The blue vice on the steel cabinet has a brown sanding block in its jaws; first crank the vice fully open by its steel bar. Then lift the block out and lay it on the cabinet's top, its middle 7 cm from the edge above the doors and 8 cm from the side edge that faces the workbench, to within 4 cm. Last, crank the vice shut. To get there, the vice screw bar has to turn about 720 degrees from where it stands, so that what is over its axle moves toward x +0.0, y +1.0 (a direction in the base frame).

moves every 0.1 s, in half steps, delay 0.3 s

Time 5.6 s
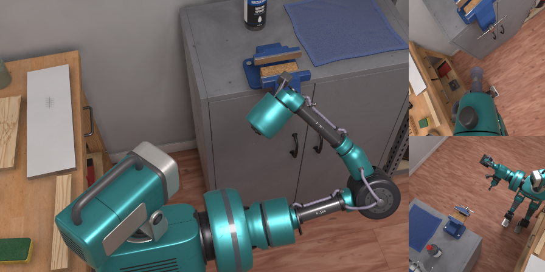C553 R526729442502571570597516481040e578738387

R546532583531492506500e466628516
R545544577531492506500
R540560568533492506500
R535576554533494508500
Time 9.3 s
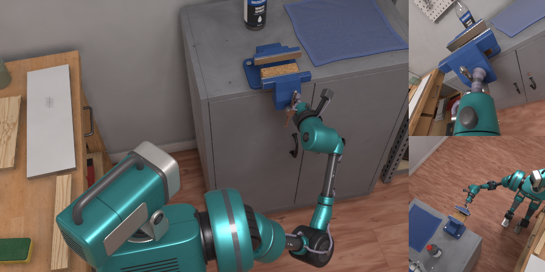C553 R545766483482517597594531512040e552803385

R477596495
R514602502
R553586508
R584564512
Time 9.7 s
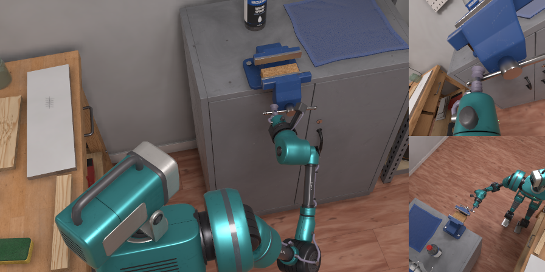C553 R533780480482517597594531512040e544810377

R599524517
R603486518
R586446516
R560414511e546458529
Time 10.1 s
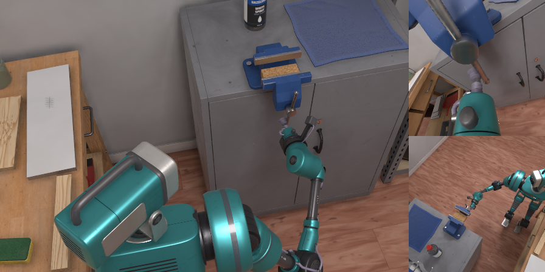C553 R548792483481518597594531512040e548808373

R522398501e545456523
R485394496e542456515
R448412490e531466510
R419436483e517482506
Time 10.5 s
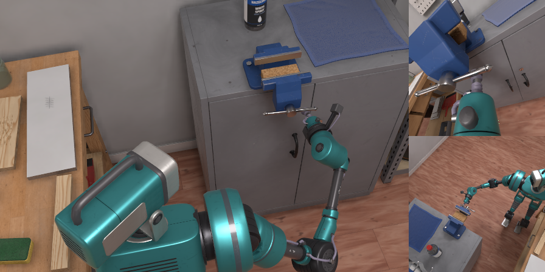C553 R560778484482518597594532512040e557800378

R403476481
R401516480
R419540483
R444550488
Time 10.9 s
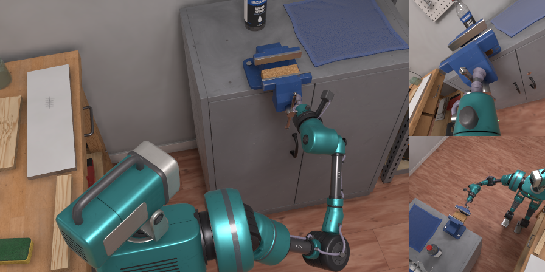C553 R543766481482517597594531512040e560797379

R471546493
R486538498
R494522499
R500510500
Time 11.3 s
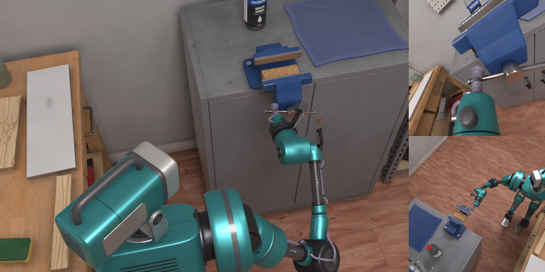C553 R533775479482517597594532512040e554803376

R500508500
hold
hold
R502496496494500501500
R505478489488500499500
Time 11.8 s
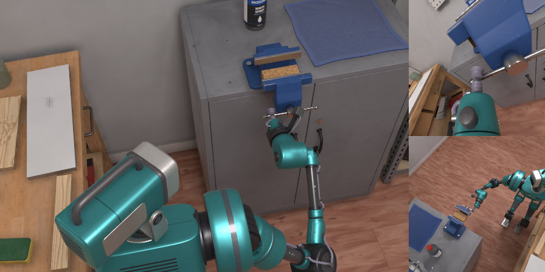C553 R532777479482517597594531512040e553804375

R506460485481500496500
R506448485473500493500
R505444493467502492500
R506442499463502492500
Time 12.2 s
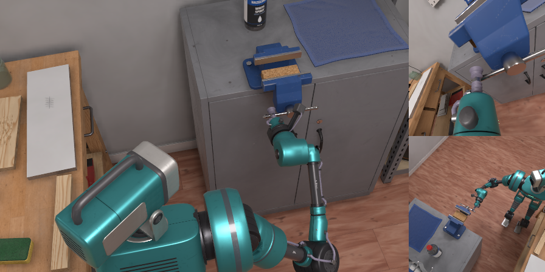C553 R533772477482525595594531510040e557800377

R504444504463502492500
R503444508465500490500
R503452510469500492500
R502464514475500495500
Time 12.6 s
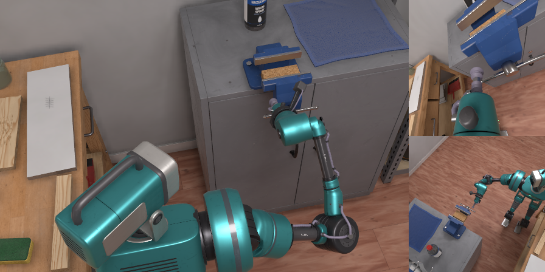C553 R534760476485551585596527501040e569781390

R502474516479502496500
R506476515481502496500
R507478525479502496500e471502564
R500480538475500495500e451516592
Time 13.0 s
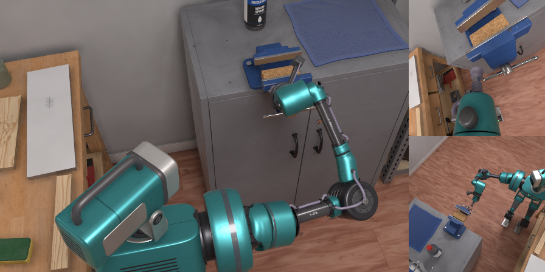C553 R534752479489567573597522495040e574757397

R493484547469500492500e443494597
R494488551467500492500e440478590
R496492555467500492500e442462575
R497498557467500492500e445448563
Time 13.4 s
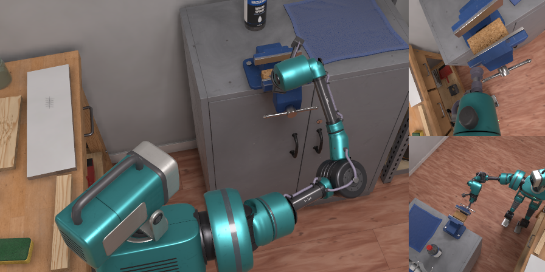C553 R535748487492581558598516490040e566756414

R496508553467502490500e446446553
R495522547467502490500e447448545
R498534536469502492500e452458536
R501538522473502493500
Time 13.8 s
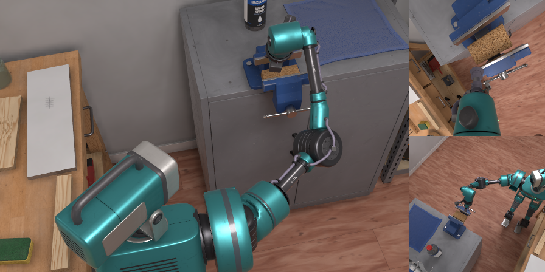C553 R534748498498594534599507487040e553746429

R501532508481500496500
R500516502
hold
hold
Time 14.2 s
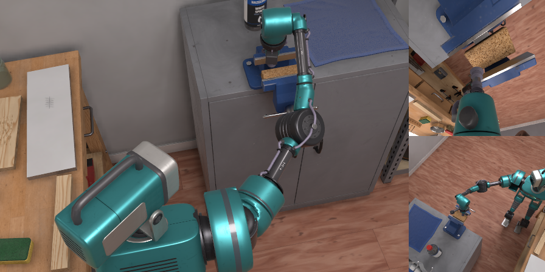C553 R534755503502599514599500486040e544740435

R506526501492500501500
R510550503484500504460
R506552503482500504500
R502540502484500504500
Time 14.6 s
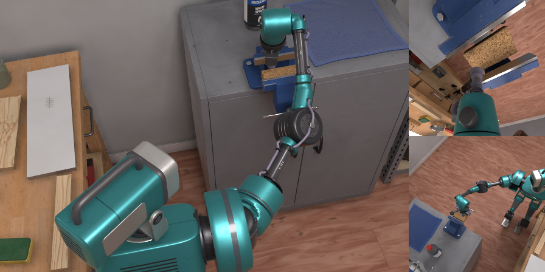C553 R534758504502599511599499486040e544741435

R500528500490500501500
R500520500
R500510500
hold
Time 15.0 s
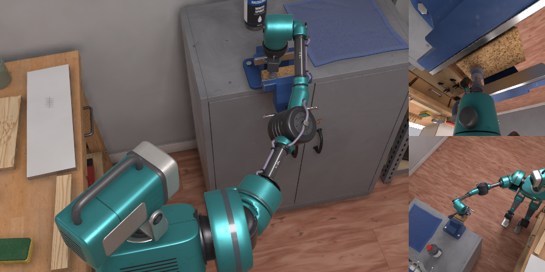C553 R535767504500600500599500486040e540742437

hold
hold
hold
R500490502
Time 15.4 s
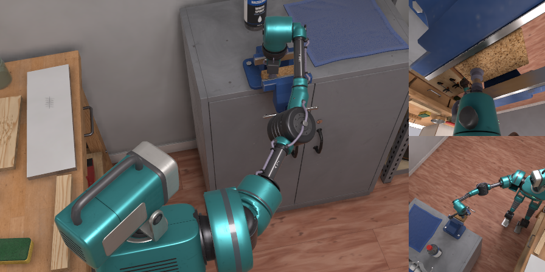C553 R535768504500600500599500486000e541743437

R500476504502500500500
R498456502506500499500
R498440500510500497500
R500432500516500496500
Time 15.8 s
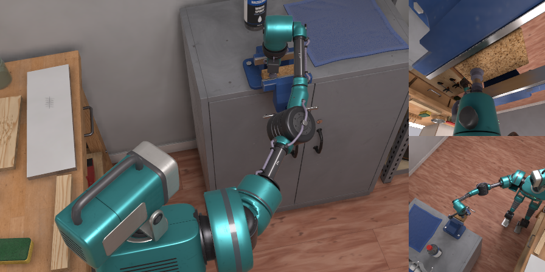C553 R535764504500600501599500486000e540741437

R500432500518500496500
R496446502516500496500
R493462505512500497500
R495480505508500499500
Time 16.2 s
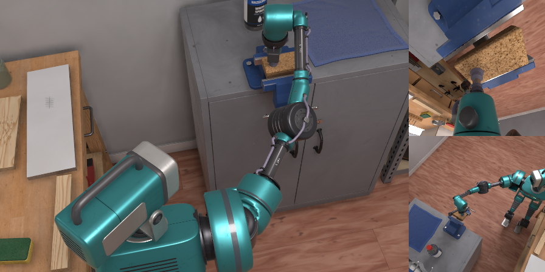C553 R535751504502599511599499486000e541736436

hold
hold
hold
R484502502500488498500
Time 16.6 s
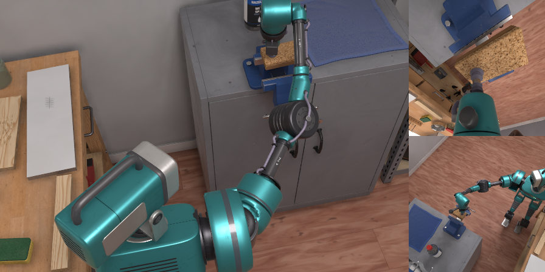C553 R534746505504598517599499486000e541734436

R466502504500474496500
R457502507500466496500
R455504507502464496500
R457504507502464496500
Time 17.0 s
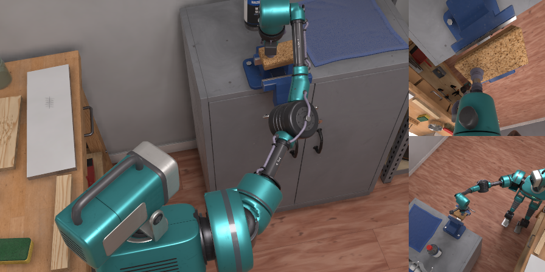C553 R529747506503598517600497499000e540734437

R455504507500464496500
R455502507500464496500
R455502507502464496500
R455504507502464496500
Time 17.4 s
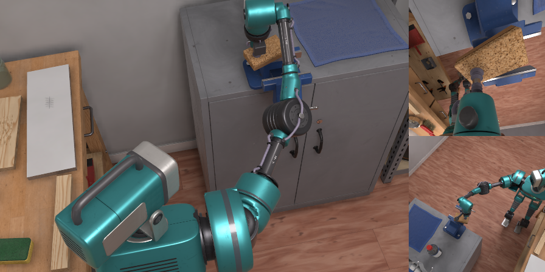C553 R521747507502598518597494523000e536735439

R455508507499464494500
R459512509499464494500
R461516509502464496500
R463524508500464496500
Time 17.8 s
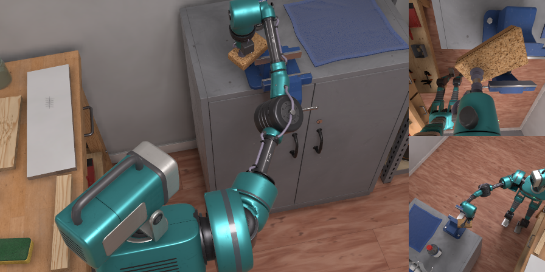C553 R511749509500598519587490549000e531735441

R465530510498464496500
R471536509496466496500
R477542509494466497500
R485546510491464495500
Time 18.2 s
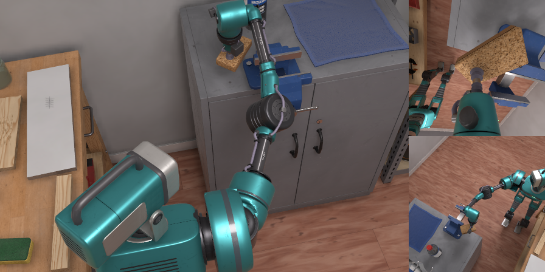C553 R502754511499598518570488571000e526736443

R489550509491464495500
R493550507494466497500
R495550507494466497500
R497550508493464495500
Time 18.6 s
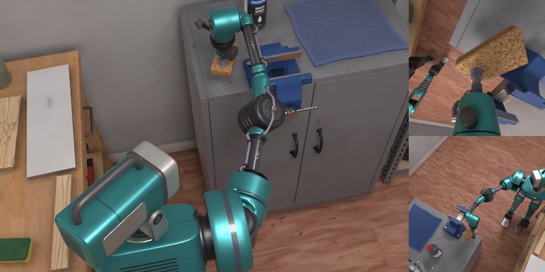C553 R498764513498599511548491587000e521739444

R497550508493466495500
R497548506494474497500
R497546506496482496500
R499536506500490498500
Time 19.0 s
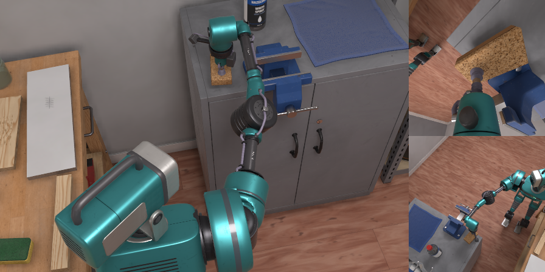C553 R497775515499600505523495597000e516742446

R500524504
R500512502
hold
hold
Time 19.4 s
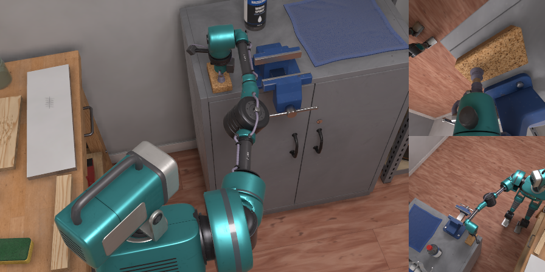C553 R497783516500600504514496599000e513744446

R500500500500500500530
R500496500
R500488500
R500476496504502502500
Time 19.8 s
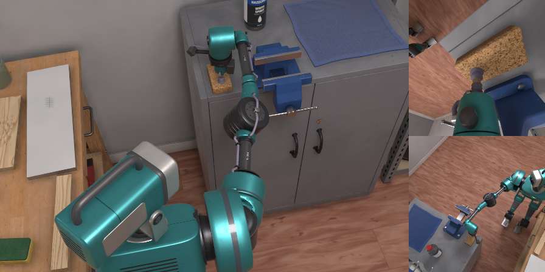C553 R497783516500600503514497599000e513744446

R500458486510500501500
R504450479514500500500
R502466484510500501500
hold
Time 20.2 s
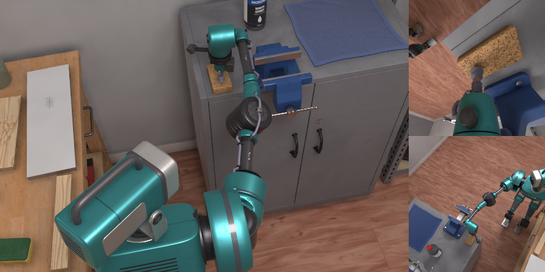C553 R497778515499600507514493599040e518744445

hold
hold
R505484493504502514500
R509468489507504525500
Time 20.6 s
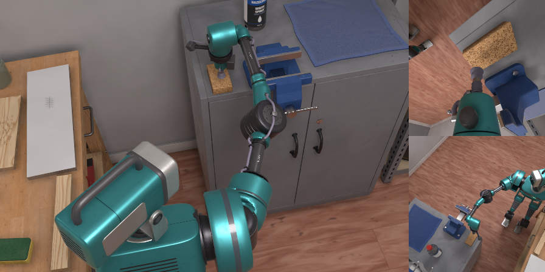C553 R497774513499599512514488598040e524745444

R514460486510506531500e548522482
R514460484510506535500
R516458484510506535500
R514456486510506535500
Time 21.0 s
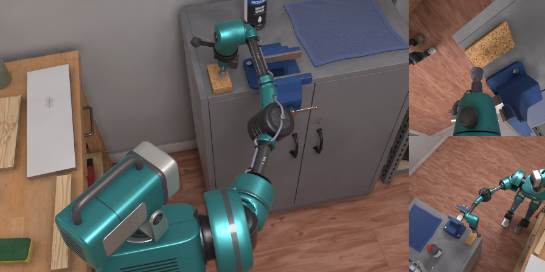C553 R499768510484597517519486597040e531748442

R514460484510506535500
R514460482510506535500
R518462480510506535500
R517466476510504537500
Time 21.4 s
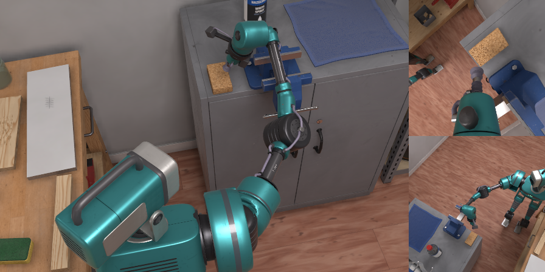C553 R502759507460588526527484595040e541752437

R519472470510504537500
R522480465510506535500
R522488461510506535500
R521496459510506535500
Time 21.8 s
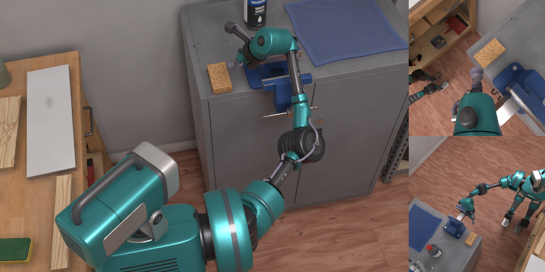C553 R506751501439571535536485592040e550758430

R519506459510504535500
R517510460510504535500
R517514460510504535500
R517518460510504535500e514560434
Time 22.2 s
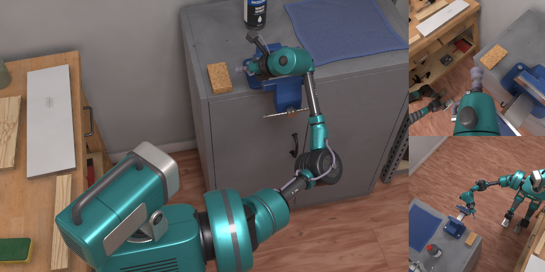C553 R511750493425550543543488589040e560767418

R517520460510506535500
R519520459510508531500
R527524455506518517500
R536526449502530504500
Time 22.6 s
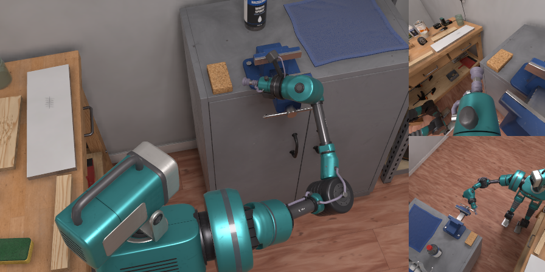C553 R515753484417525550550493587040e564779403

R547526452502536498500
R558526465502536498500
R569524484500536498500
R572518497500536496500
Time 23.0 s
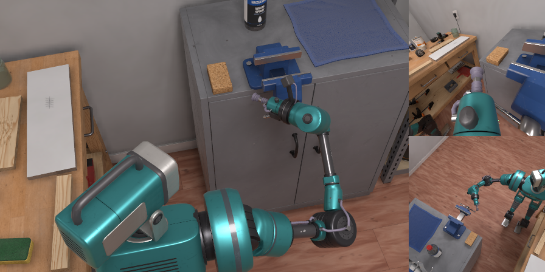C553 R523758473427517567567494574040e565789385

R573514507502536496500
R574514513502538496500
R571516524502538498500
R564518533502536498500
